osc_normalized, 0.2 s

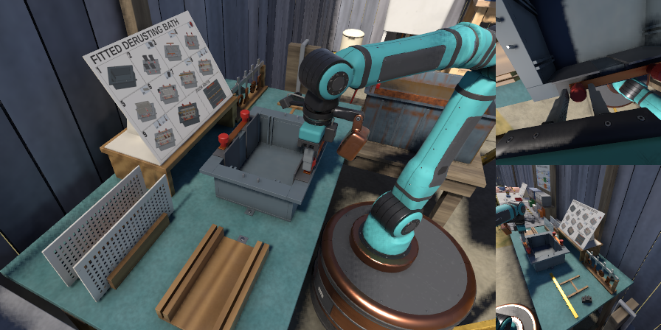R 316 352 156, 0 0 -100, 8 -100 0, 37. Base. Camera 147 934 639, 39 -65 -65, -86 -52 0

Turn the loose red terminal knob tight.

[0.001, -0.003, 0.000, 0.001, 0.002, 0.005, 0.33, 0.000, 0.000, 0.000]
